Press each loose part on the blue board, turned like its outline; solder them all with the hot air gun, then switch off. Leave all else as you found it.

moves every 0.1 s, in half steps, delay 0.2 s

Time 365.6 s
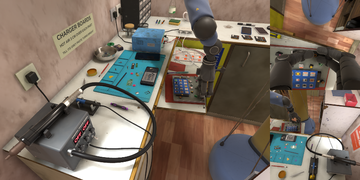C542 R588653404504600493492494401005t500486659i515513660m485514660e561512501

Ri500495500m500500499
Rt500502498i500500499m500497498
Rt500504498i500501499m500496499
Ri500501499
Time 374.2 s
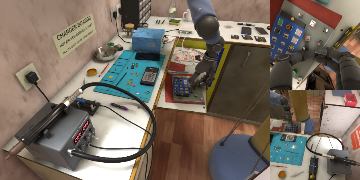C542 R588653421496600507595502531004t500486659i515513660m485513660e564512506

Rt500501498i500500499m500498498
hold
Rt500502499i500498500m500497499
R504498497
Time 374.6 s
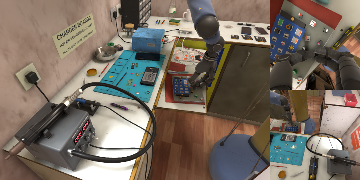C542 R588653421496600507595502531002t500487659i515510659m485512661e564512506

Ri500499500
Rm500497498
R502496500
R502486500
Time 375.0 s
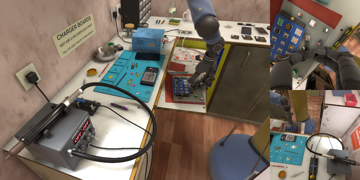C542 R588653421496600507595502531001t500487659i515509660m485512661e564513505

R500476498
R493472497500490500500
R487474494500478500500
R472480490500462500500
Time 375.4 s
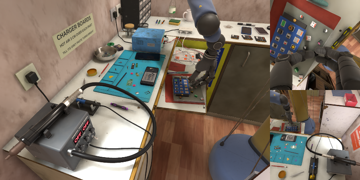C542 R588650421495600507595502532001t500487659i515509659m485512661e564511506

R456486489500448500500e501476506
R447490488500440502500
R445494486500434502500
R445496486500432500500
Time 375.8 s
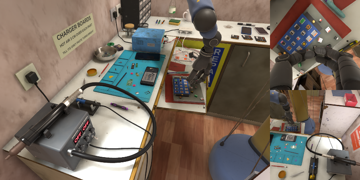C542 R580647419493600505579502561001t500487659i515509659m485512661e564507507

R443496487498432500500e508480515
R443498487498432500500e506482509
R445502486498432500500e504484510
R449504488498438500500
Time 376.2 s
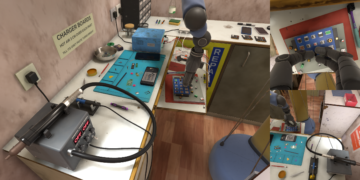C542 R567647416492600501539503592001t500487659i515509659m485512661e564503508

R456504491498450502500
R474508492498466502500
R489510496500480500500
R498506498
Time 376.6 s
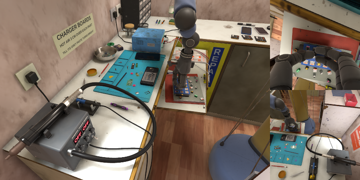C542 R556648414492600496498503600001t500487659i515509659m485512661e564501508

R500502498
hold
hold
hold
